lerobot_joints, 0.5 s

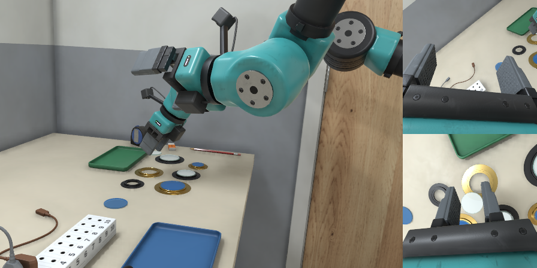R joints -11 71 48 146 -35 22, 873 22 83, 54 7 -84, 12 -99 -1, 34. L joints -4 25 128 1 -54 124, 649 265 279, 99 -10 -13, -16 -80 -58, 94. Camera 283 725 333, 52 -82 -23, -84 -54 6
{"right_j1.pos": -11.2, "right_j2.pos": 70.7, "right_j3.pos": 48.5, "right_j4.pos": 146.1, "right_j5.pos": -35.1, "right_j6.pos": 22.1, "right_grip.pos": 36, "left_j1.pos": -3.5, "left_j2.pos": 25.1, "left_j3.pos": 127.7, "left_j4.pos": 0.9, "left_j5.pos": -53.8, "left_j6.pos": 123.9, "left_grip.pos": 100}

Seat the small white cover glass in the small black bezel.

{"right_j1.pos": -15.0, "right_j2.pos": 78.1, "right_j3.pos": 39.0, "right_j4.pos": 147.8, "right_j5.pos": -38.6, "right_j6.pos": 21.1, "right_grip.pos": 33, "left_j1.pos": -3.5, "left_j2.pos": 25.1, "left_j3.pos": 127.7, "left_j4.pos": 0.8, "left_j5.pos": -53.8, "left_j6.pos": 123.9, "left_grip.pos": 100}
